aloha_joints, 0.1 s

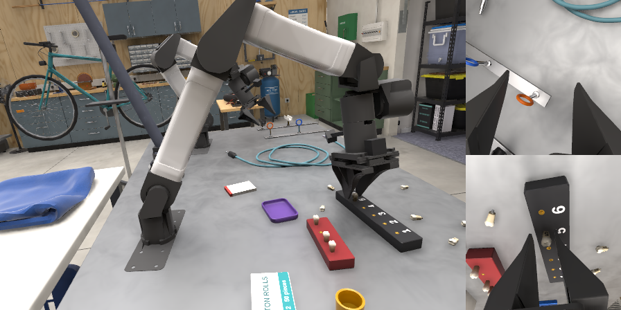R joints 8 30 85 64 103 82, 457 -238 38, 7 -22 -97, 96 28 0, 24. L joints -27 -27 144 39 64 91, 318 302 95, 53 -22 -82, -81 -42 -41, 75. Camera 257 -786 326, -7 94 -32, 100 4 -9
[-0.465, -0.479, 2.511, 0.682, 1.119, 1.587, 1.00, 0.146, 0.519, 1.476, 1.109, 1.802, 1.425, 0.32]

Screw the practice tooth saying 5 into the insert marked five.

[-0.465, -0.479, 2.511, 0.682, 1.119, 1.587, 1.00, 0.144, 0.487, 1.518, 0.998, 1.774, 1.029, 0.32]
